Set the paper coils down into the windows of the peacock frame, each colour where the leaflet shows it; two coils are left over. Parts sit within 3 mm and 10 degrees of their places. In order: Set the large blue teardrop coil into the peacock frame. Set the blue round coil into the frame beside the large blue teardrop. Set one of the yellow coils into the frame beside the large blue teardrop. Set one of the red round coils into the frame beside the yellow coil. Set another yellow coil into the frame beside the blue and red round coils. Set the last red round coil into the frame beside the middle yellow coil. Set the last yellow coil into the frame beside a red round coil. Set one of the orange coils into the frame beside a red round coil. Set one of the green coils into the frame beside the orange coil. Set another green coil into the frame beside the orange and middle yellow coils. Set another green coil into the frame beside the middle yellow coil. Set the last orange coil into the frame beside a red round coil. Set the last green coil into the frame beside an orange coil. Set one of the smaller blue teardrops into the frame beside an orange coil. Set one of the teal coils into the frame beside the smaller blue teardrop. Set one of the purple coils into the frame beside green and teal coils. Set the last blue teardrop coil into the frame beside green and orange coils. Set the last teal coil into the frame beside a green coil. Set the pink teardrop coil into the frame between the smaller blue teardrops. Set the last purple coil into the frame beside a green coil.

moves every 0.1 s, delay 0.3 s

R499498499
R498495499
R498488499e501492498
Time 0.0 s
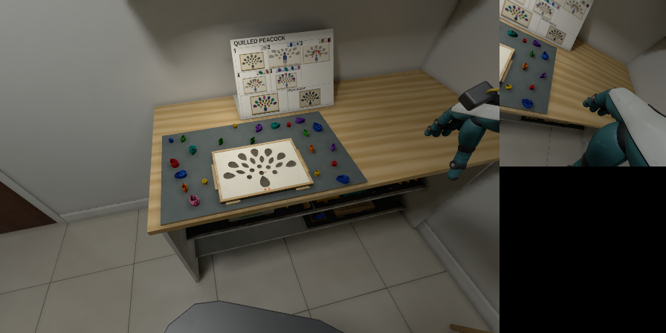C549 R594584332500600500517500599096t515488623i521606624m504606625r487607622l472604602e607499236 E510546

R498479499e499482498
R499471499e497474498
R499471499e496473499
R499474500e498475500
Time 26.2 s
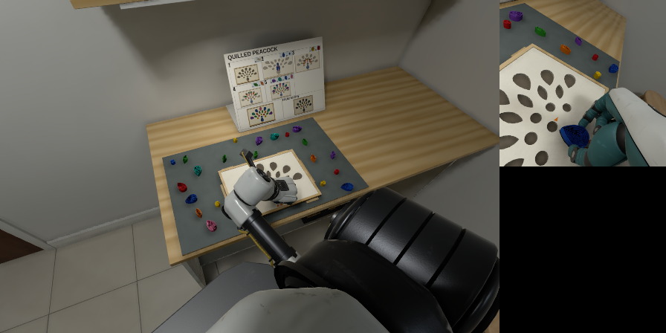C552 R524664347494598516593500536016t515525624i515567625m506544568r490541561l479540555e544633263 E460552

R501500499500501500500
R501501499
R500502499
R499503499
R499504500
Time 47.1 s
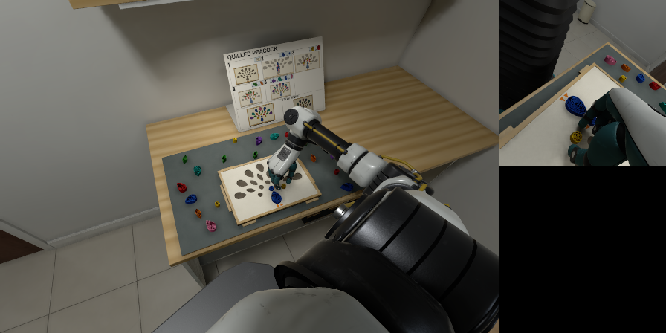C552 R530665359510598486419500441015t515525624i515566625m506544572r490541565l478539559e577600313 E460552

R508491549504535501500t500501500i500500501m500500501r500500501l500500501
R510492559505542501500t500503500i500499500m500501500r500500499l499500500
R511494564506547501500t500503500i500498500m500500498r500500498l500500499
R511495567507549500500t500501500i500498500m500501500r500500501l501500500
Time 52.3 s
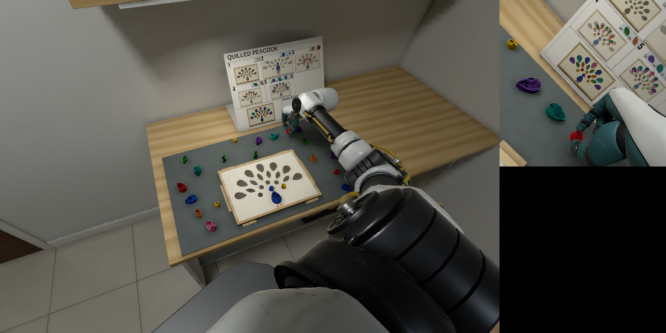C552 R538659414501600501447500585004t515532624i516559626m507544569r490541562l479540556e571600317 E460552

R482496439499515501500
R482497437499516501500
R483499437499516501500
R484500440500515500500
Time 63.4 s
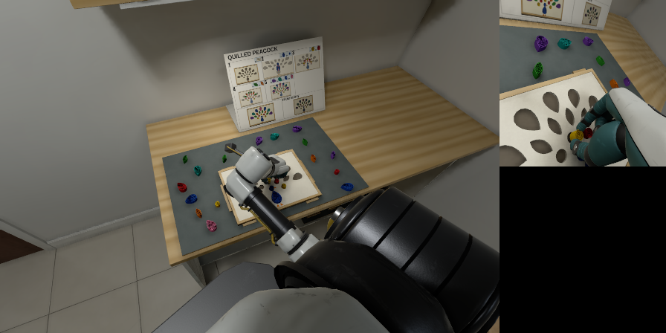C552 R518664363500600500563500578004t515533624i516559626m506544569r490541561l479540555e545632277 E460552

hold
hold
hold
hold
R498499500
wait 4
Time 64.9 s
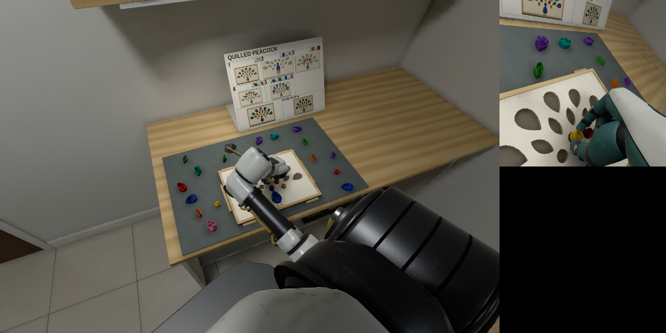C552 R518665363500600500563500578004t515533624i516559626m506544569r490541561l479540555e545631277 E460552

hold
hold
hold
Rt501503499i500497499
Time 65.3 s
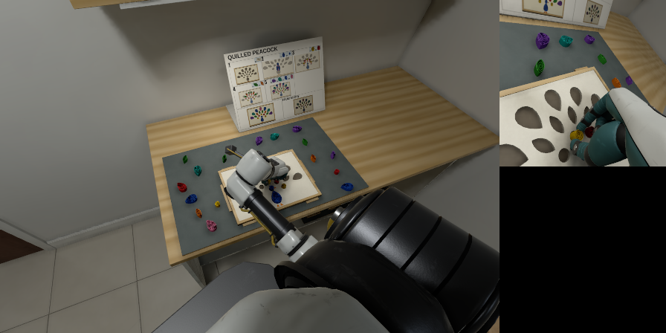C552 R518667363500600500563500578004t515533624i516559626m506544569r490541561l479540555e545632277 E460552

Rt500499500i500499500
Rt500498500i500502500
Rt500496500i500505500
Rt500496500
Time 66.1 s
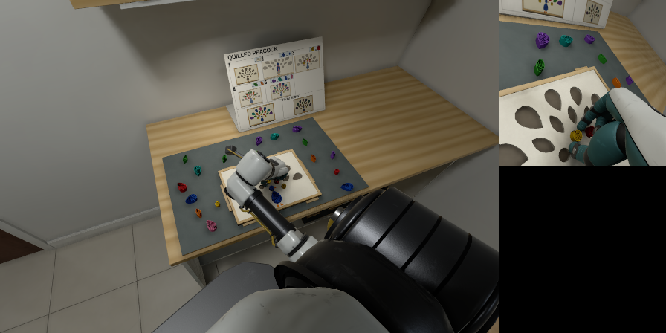C552 R518667363500600500563500578011t515528624i516563625m506544569r490541561l479540555e545632277 E460552

R499489500
R503483500500502500500m500500501r500500501l500500501
R511482502500505500500i500499500m500500502r500500502l500500502
R524485504500511500500m500499503r500500503
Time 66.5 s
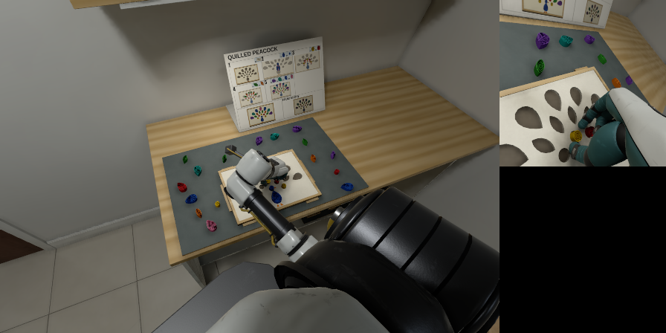C552 R518665363500600500563500578012t515528624i515566625m506544569r490541561l479540555e545632277 E460552

R539489507500519500500m500499503l500500502
R552491510500525500500m500500502r500500502
R561493512500529500500m500500502r500500502l500500501
R565495512500531499500l500500501
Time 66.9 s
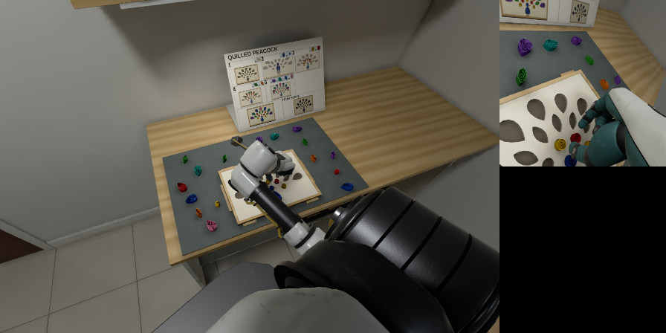C552 R527660365500600500573500568011t515528624i515566625m506543571r490541563l478540557e554629283 E460552

R566495513500532499500m500501502
R566496513500532499500r500500501l501499501
R565497512500532500500
R558501511500529500500
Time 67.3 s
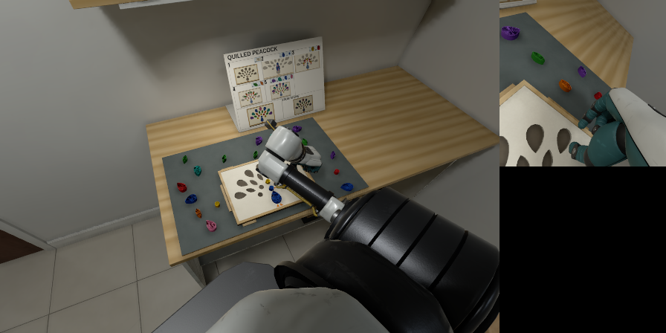C552 R551658370500600500594500534011t515528624i515566625m506543573r490541565l478540559e575614296 E460552

R547505509500524500500
R533511506500517500500
R521515504500511500500
R511514501500506500500
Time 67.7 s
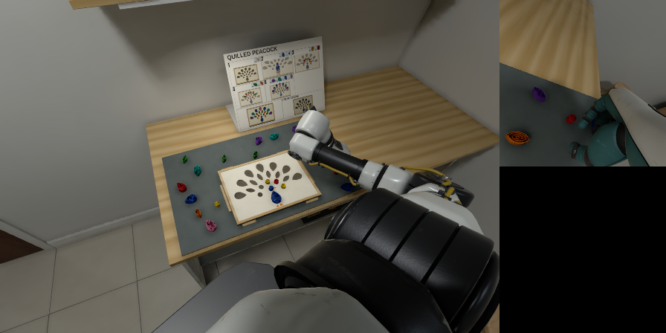C552 R574659374500600500600500495011t515528624i515565625m506544574r490541566l479539559e587596305 E460552

R504507500
hold
hold
hold
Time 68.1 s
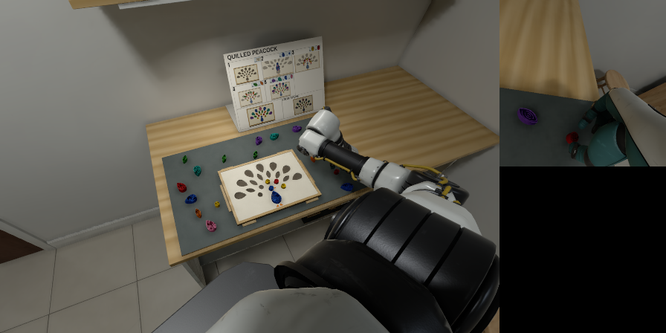C552 R580665376500600500599500484011t515528624i515565625m506544574r490541566l479539559e585598305 E460552

hold
R499499498t500498500i500502500
R498501498
R498504498
R499508499
R499508499
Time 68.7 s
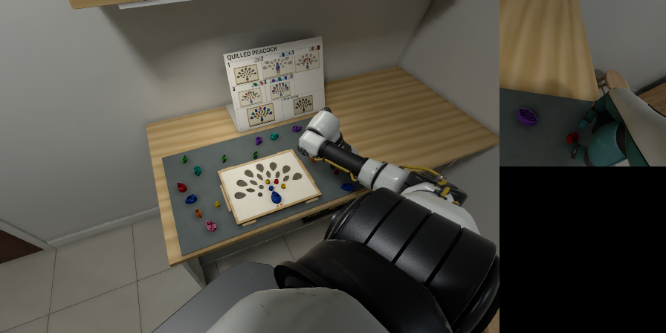C552 R580665375500600500599500485013t515527624i515567625m506544574r490541566l479539559e585599305 E460552

R499505499
hold
hold
hold
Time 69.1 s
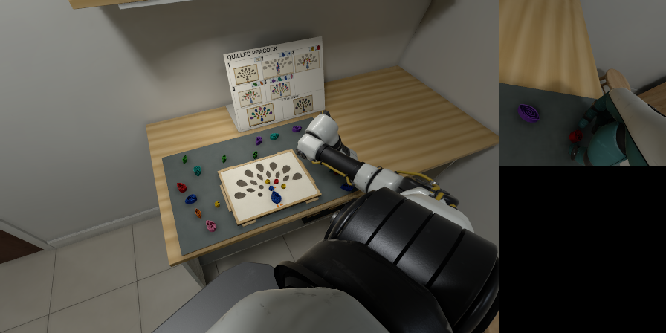C552 R580668375500600500599500485014t515526624i515567625m506544574r490541566l479539559e582602304 E460552

Rt500506500i500495500
hold
Ri500495500
Rt500505500i501495500
Rt500504500i501495500
Rt500501500i500498500
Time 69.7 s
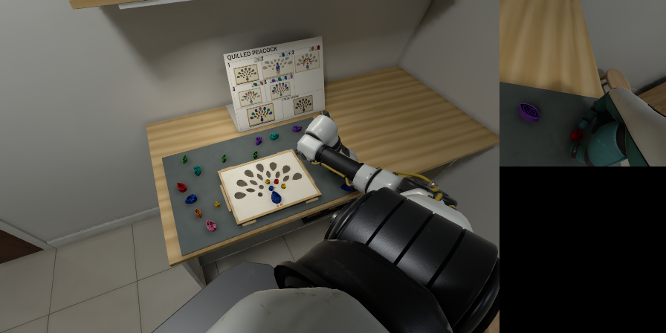C552 R580668375500600500599500485007t515531625i515563626m506544574r490541566l479539559e582602304 E460552

Rt500504498i500495498m500500499r500500499l500500499
Rm500500497r500500497l500500498
R499495499t501507498i501494498l500500497
R499487499m500500497r500500497
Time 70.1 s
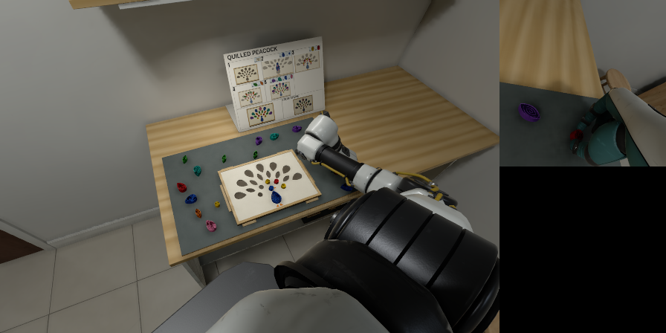C552 R580668375500600501599500485005t515533625i516561626m506544574r490541566l479539559e582602304 E460552

R496479499500497500500t500506499i501495499m500500497r500501498l500501498
R490475497500492500500m500500497r500501498
R478478494499483500500
R464484490499473500500
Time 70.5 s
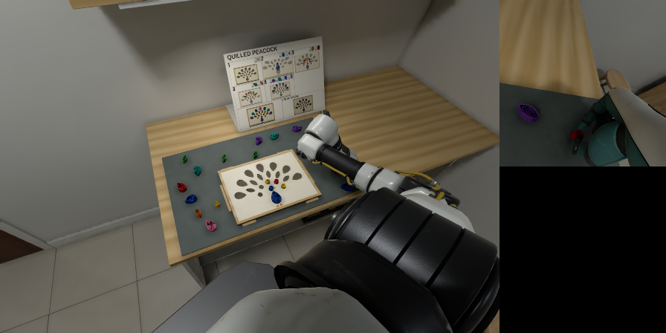C552 R580666375500600501599500485004t515533624i516560625m507544571r490540562l478539556e585598305 E460552

R452490488500464500500
R444493486500458500500
R440495485500455500500
R439496484500454500500
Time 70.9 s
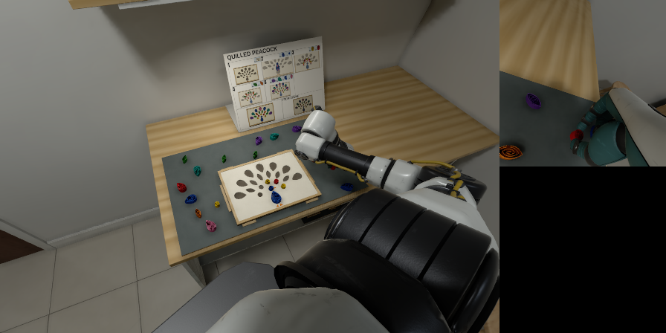C552 R570659373500600500599500512004t515533624i516560626m507544569r490541561l478540555e590595303 E460552

R439498485500454500500
R439499485500454500500
R439500486500454501500
R440501485500454501500
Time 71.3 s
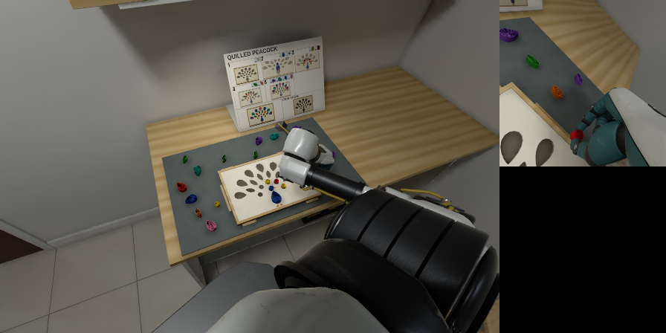C552 R547657367500600500574500567004t515533624i516560626m507544569r490541561l478540555e584609290 E460552

R445502487500459501500
R455503489501466500500
R467507492501475501500
R478513494500483501500
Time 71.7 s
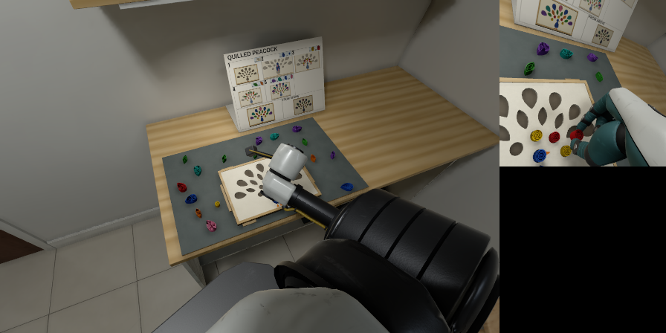C552 R524657361501600500522500598004t515533624i516560626m507544569r490541561l478540555e573621278 E460552

R488516497499491501500
R495514499
R498510500
R499505499
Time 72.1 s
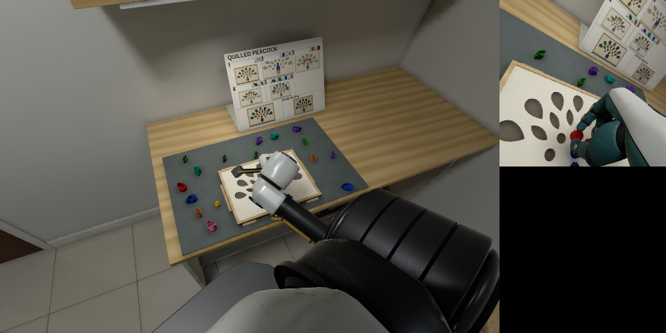C552 R513661359500600500491500600004t515533624i516560626m507544569r490541561l478540555e567625273 E460552

hold
hold
hold
R499499500
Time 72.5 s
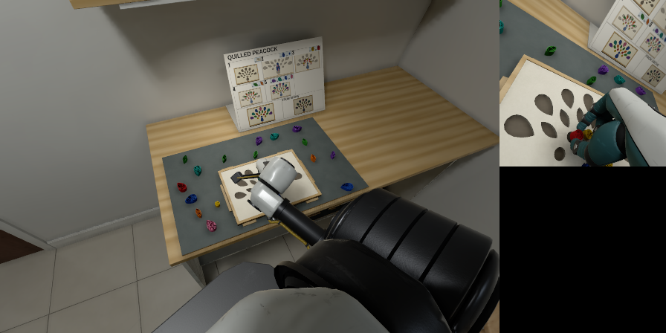C552 R512664358500600500489500599004t515533624i516560626m507544569r490541561l478540555e566626272 E460552

R498500500
R498501500
R498501500
R499502500t501506499l501500499
R499503500
R499504500
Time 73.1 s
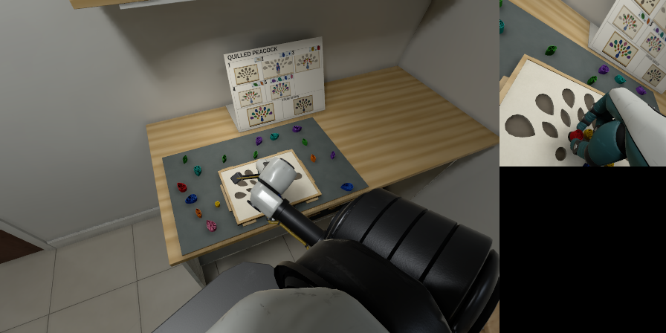C552 R512665358500600500489500599004t515533624i516560626m507544569r490541561l478540555e565626272 E460552

hold
hold
hold
R499500500t500503499i500497499
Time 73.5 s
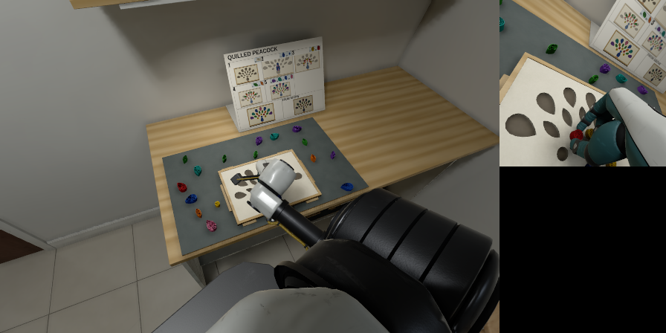C552 R512667359500600500489500599004t516533625i516560626m507544569r490541561l479540555e565626272 E460552

Rt499500500i500499500
Rt500498500i500502500
Rt500496500i500505500
Rt500495500i499505500
Ri499504500
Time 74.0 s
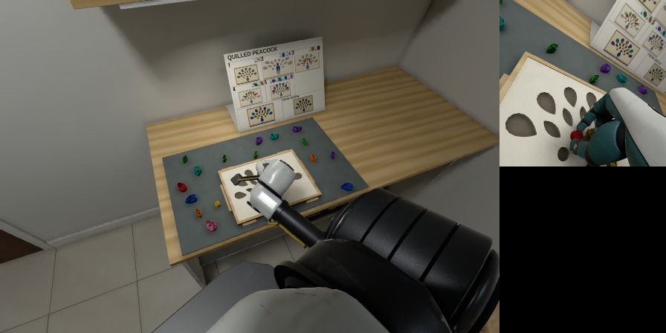C552 R512667359500600500489500599005t515533625i516561626m507544569r490541561l479540555e565626272 E460552

Rt500496500i499504500
Rt500496500
R499496499i500503500
R499489499
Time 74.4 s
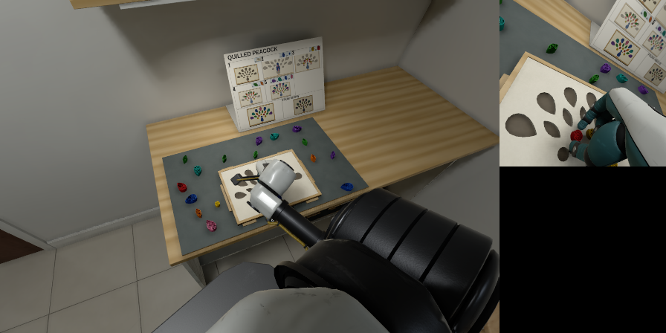C552 R512667359500600500489500599010t515529625i515564625m507544569r490541561l479540555e565626272 E460552

R496484498500497500500t500499500i500500501m500500501r500500501l500500501
R490483496500493500500t500501500i500498500m500500502r500500502l500499502
R481487492500485499500t500502500r500499503l500498503
R470490487500477500500m500500502r500499503
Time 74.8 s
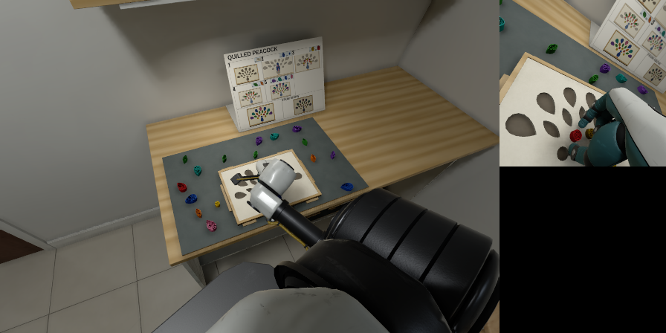C552 R512664358500600500489500599015t515526625i515568625m507544569r490541561l479540555e566626273 E460552

R460494483500469500500m500500502r500500502l500500502
R454495480500463500500m500500502r500500502
R450496479500460500500m500500502l500500501
R451498478500460500500t500501500m499500502l501500501
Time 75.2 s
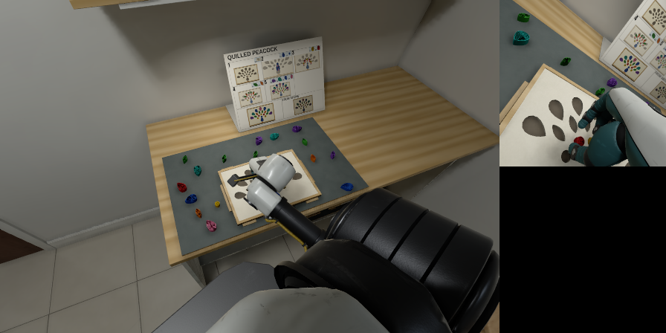C552 R504660355500600500467500594012t515528625i515566625m507544571r490540564l479538558e561628271 E460552

R455501480500464501500
R464503484500471501500
R474507488500478500500m500500501
R483513492499486500500
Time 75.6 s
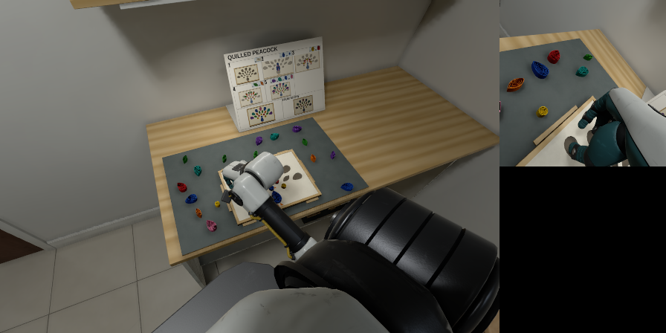C552 R485659347501600501424500564012t515528625i515566625m506544573r490540566l479539559e547632270 E460552

R490514495499492500500
R496508498
hold
hold
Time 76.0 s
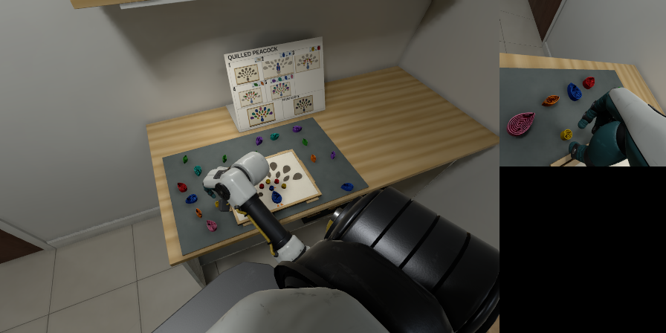C552 R476663342500600500409500542011t515529625i515566625m506544574r490540566l479539559e541633270 E460552

hold
R499499499t500498500i500502500
R499501499
R499505498
R500509499
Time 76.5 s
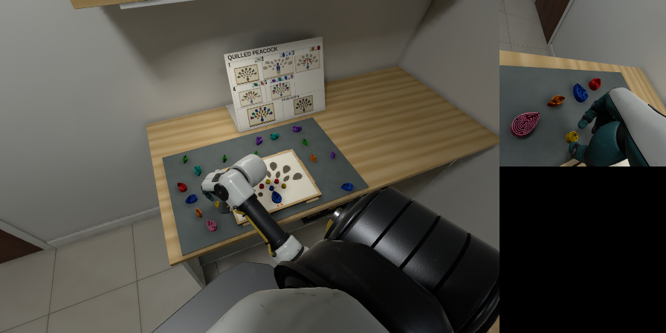C552 R475665342500600500408500540011t515528625i515566625m506544574r490540566l479539559e541633270 E460552

R499508499
R499505500
hold
hold
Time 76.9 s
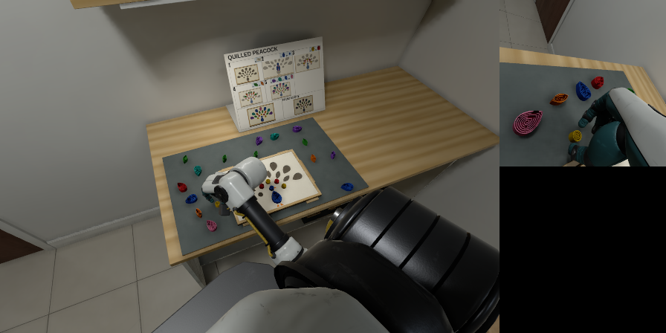C552 R476668342500600500408500540014t515527625i516567625m506544574r490540566l479539559e541633269 E460552

hold
Rt500506500i500495500
hold
Rt500506500i500495500
Rt500505500i500495500
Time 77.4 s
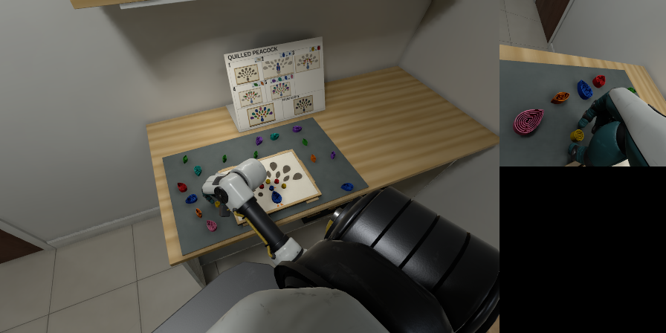C552 R475669342500600500408500540013t515528625i516567626m506544574r490540566l479539559e541633269 E460552

Rt499505500i500495500
Rt500501499i500498499
Rt500505498i500495498m500500498r500500499l500500499
Rm500500497r500500497l500500498
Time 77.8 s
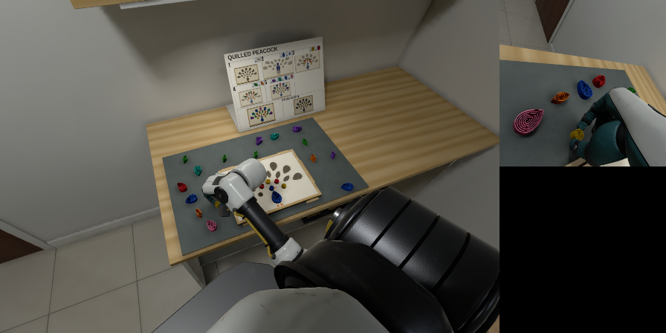C552 R475668342500600500408500540004t515534625i515561626m506544574r490540566l479539559e541633269 E460552

R499498499t501506499i501495499
R499491499m500500497r500500497l500500498
R501483500
R507478502m500500497r500501498l500501498
R516478504
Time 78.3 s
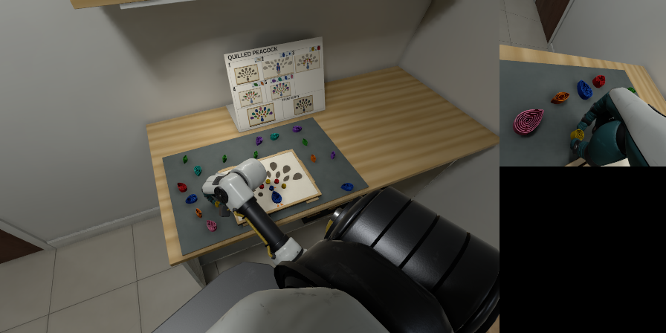C552 R475668342500600500408500540004t515534625i516561625m506544572r490540563l479539557e541633269 E460552

R531484507
R543491511
R549496512
R548497511
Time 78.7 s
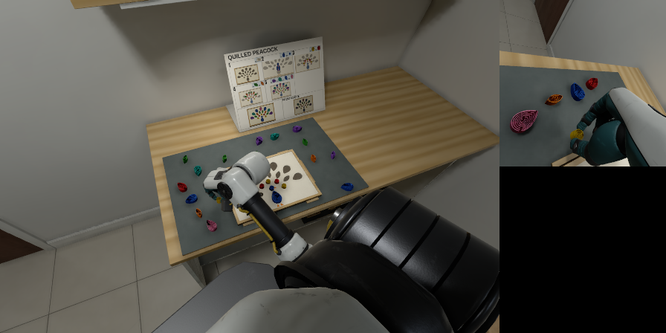C552 R480661343500600500409500540004t516534625i516561626m506544569r490541561l479540555e551631275 E460552

R543497510
R539499509
R532502508
R522507506
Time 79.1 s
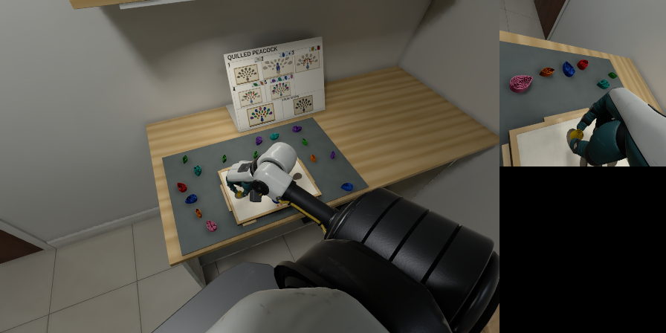C552 R498659348500600500408500540003t516534625i516561626m506544569r490541561l479540555e583611288 E460552

R512510504
R505512502
R501510500
R499506499
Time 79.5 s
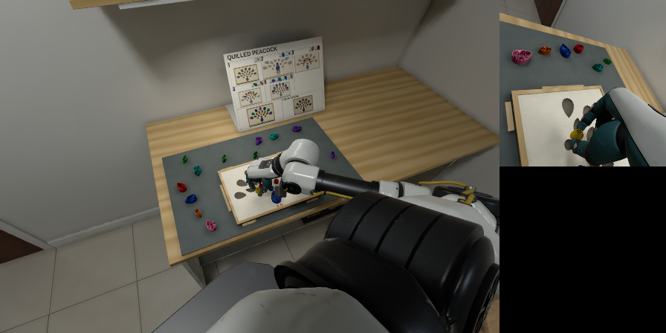C552 R509661350500600500408500540003t516534625i516561626m506544569r490541561l479540555e595593296 E460552

hold
hold
hold
hold
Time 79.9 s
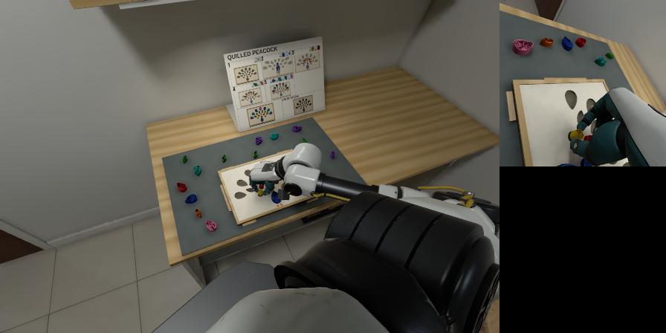C552 R511665351500600500409500540003t516534625i516561626m506544569r490541561l479540555e594597293 E460552

R498499501
R498500501
R498501500
R499503500
R499504500
R499504499
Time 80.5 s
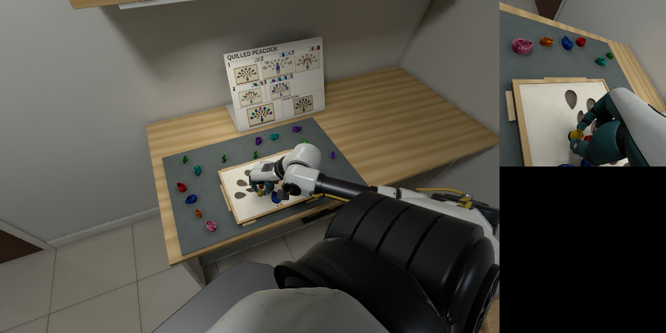C552 R510665351500600500408500540003t516534625i516561626m506544569r490541561l479540555e593598293 E460552

hold
R499500500
hold
hold
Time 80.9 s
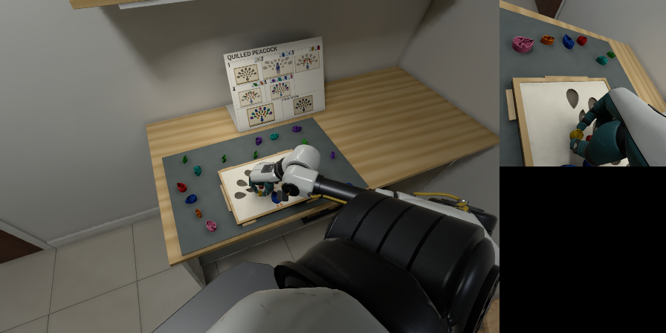C552 R510667351500600500408500540004t516534625i516561626m506544569r490541561l479540555e592600292 E460552

Ri500496499
Rt500502500i500498500
Rt500499500i500501500
Rt500497500i500503500
Rt500495500i500505500
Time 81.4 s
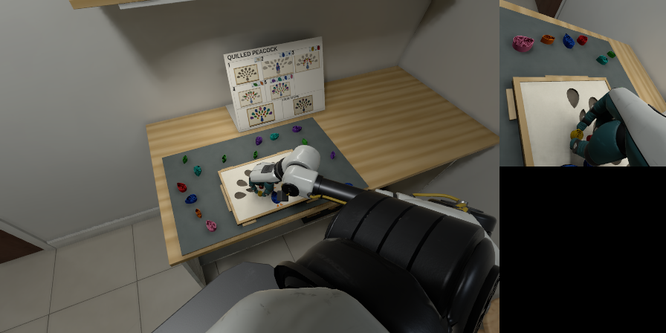C552 R510667351500600500408500540004t516534625i516561626m506544569r490541561l479540555e592600292 E460552

hold
hold
Rt500498500i499503500
Rt500498500
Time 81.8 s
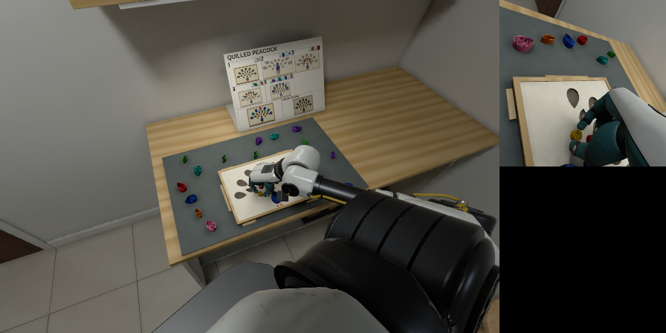C552 R510667351500600500408500540010t516529625i516565626m506544569r490541561l479540555e592600292 E460552

Ri499503500
Rt501500500
R499494500
R499487500
R493483497500496500500t499500500i500498500m500500502r500500501l500500501
R484484494500492500500i500497500r500500502l500500502
R470487490500485500500m500500502r500499503l500499503
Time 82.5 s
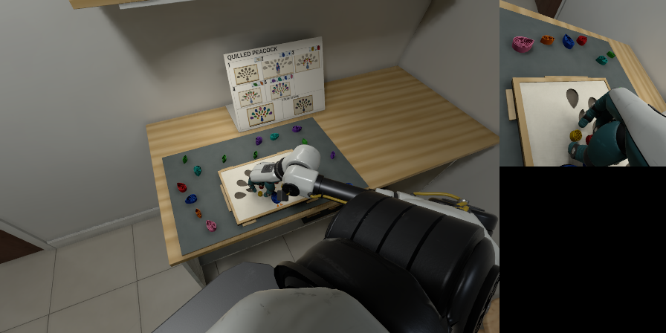C552 R510665351500600500409500540013t516528625i515568626m506544569r490541561l479540555e593597294 E460552

R456491485500478500500m500500502r500499503
R444493481500471500500m500500502l500500502
R438495479500468500500t500501499m500500502r500500502
R435496478500466500500m500500502
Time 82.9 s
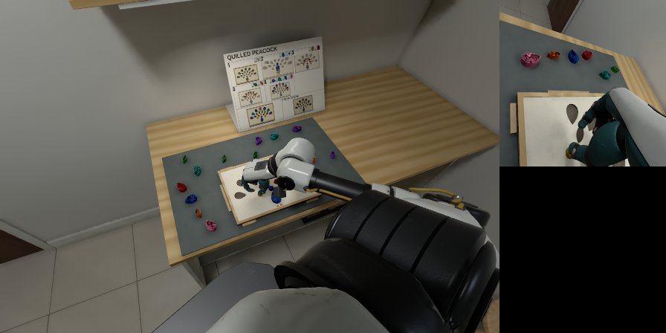C552 R500660348500600500403500523012t515528625i515566626m506544571r490540564l478539558e585607293 E460552

R435498478500465499500m500500502l501500501
R442501480500469499500m500500502
R453505483499475499500
R468511487499482500500
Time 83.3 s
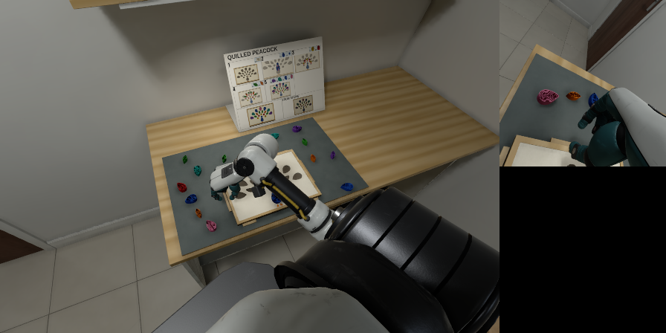C552 R476659339500600501402500478011t515529624i515565626m506544573r490540566l478539559e547629287 E460552

R480515492500488500500
R491513496
R496506498500498500500
hold
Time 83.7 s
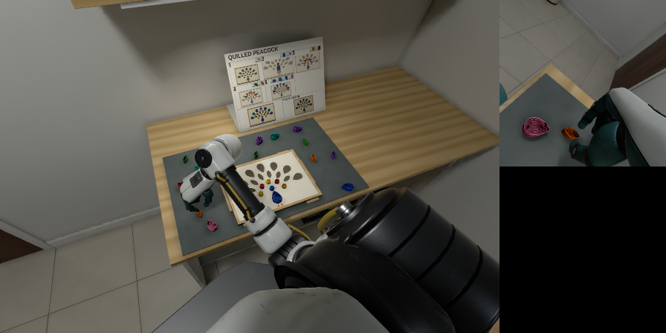C552 R463663334500600500412500453010t515529624i515565626m506544574r491540566l479539560e525631285 E460552

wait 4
R500499499
hold
hold
R500499498500499500500t500498500i500501499
R500501498500498500500
